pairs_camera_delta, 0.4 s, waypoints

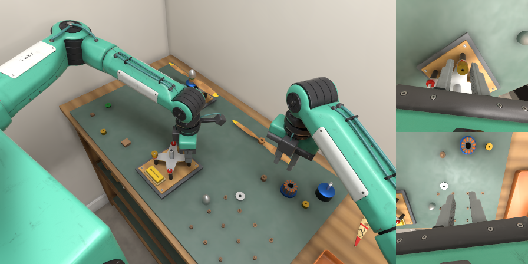R 215 75 682, -2 67 74, 78 47 -41, 25. L -29 69 856, -1 67 74, -2 74 -67, 29. Base. Camera 769, 1 -67 -74

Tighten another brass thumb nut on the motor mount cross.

R: position x=+0 y=+0 z=+0 rotation rx=+0.0 ry=+0.1 rz=-0.1 | L: position x=+0 y=+0 z=-1 rotation rx=+0.5 ry=-27.3 rz=-30.0 | base forward=+0 left=+0 turn_left=+0.0
